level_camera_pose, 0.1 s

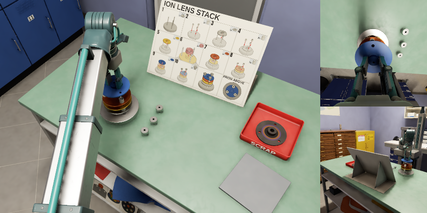R -176 688 654, 0 100 0, 90 -1 -43, 29. Camera 845, -2 78 62, 100 3 0
R456672414500600500590499457029

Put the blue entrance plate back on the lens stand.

R456674414500600500590500457000
